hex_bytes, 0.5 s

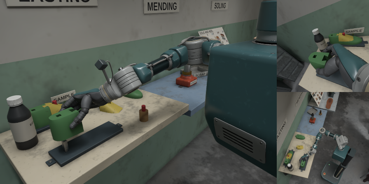R -229 298 517, -53 58 -62, -76 1 65, 52, tips 16 11 125, 21 78 125, 3 79 125, -13 79 122, -28 77 109. Base. Camera 413, -1 38 93, 100 4 0

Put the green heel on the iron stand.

7C07FB8568008008009CA800800800800800800800800800800800800800800800800800800
